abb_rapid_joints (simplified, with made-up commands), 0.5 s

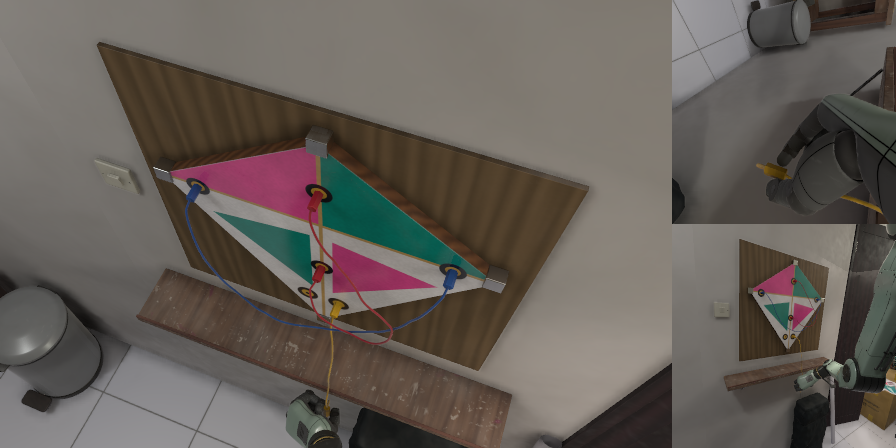R joints 42 10 66 49 -69 -158, 551 -223 724, 66 -24 -71, 15 97 -19, 9, tips 19 36 149, 21 76 150, 8 52 90, -13 49 79. Torso joints 725. Camera 204 -341 2106, 50 14 -85, 26 -97 0
MoveAbsJ [42.4,9.8,65.7,49.2,-69.2,-158.4], v10, fine, tool0;
g_MoveTo 8.9;
Set_thumb [19.4,36.3,148.7];
Set_index [20.8,76.2,150.3];
Set_middle [8.0,52.4,89.9];
Set_ring [-13.4,48.7,79.3];
Set_torso [725.2];

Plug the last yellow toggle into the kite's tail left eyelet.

MoveAbsJ [42.5,9.7,65.8,49.2,-69.3,-158.5], v10, fine, tool0;
g_MoveTo 0.0;
Set_thumb [19.4,42.7,148.7];
Set_index [22.0,67.1,150.4];
Set_middle [7.9,52.5,90.0];
Set_ring [-13.3,48.7,79.4];
